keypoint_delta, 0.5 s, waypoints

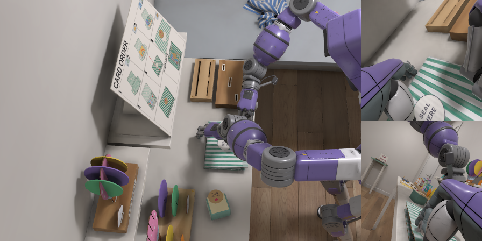R 115 1542 935, -9 80 -59, -30 -59 -75, 0, tips 21 44 81, 18 46 124, 6 44 74, -10 40 66. L 6 1576 898, 11 99 -8, 80 -13 -58, 96, tips 15 29 113, 21 -122 114, 4 -123 115, -12 -124 111. Base. Camera 1596, -7 84 53, 100 9 0

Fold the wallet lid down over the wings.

R504512498500498497502497497t500501500i500501501m500500500r500500500 L500500500499500500499499500t499501499m500500500r500500500
